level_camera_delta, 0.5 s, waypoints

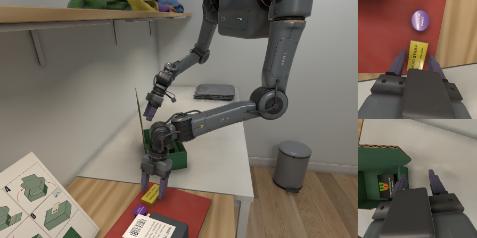R -171 462 1029, -45 86 -24, -34 8 94, 58. L -104 548 591, -17 96 -21, -88 -5 48, 62. Base. Camera 582, -1 42 91, 100 3 0

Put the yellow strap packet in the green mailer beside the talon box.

R500500500 L501508499500501500497 B500500500
